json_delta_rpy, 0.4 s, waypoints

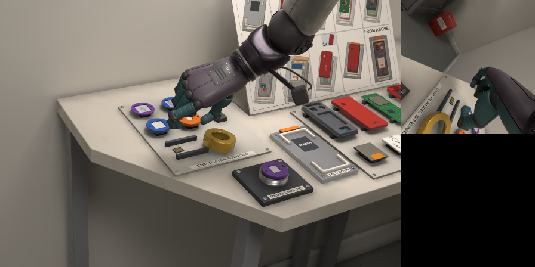R 552 219 64, 40 18 -90, -15 98 13, 28, tips 16 17 108, 16 76 108, 6 44 74, -10 40 66, -22 39 60. Base. Camera -221 682 608, 72 -46 -53, -49 -87 9

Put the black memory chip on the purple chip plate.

{"arm": {"position": {"x": 17.0, "y": 7.6, "z": -40.5}, "rotation": {"roll": -8.3, "pitch": 18.8, "yaw": -1.2}, "grip": 0.17, "thumb": {"thumb_x": 0.3, "thumb_y": 5.7, "thumb_z": -1.3}, "index": {"index_x": 1.1, "index_y": -11.0, "index_z": -0.2}, "middle": {"middle_x": 1.0, "middle_y": -0.1, "middle_z": -0.1}, "ring": {"ring_x": -0.1, "ring_y": 0.0, "ring_z": 0.1}, "little": {"little_x": 0.2, "little_y": 0.1, "little_z": 0.0}}}
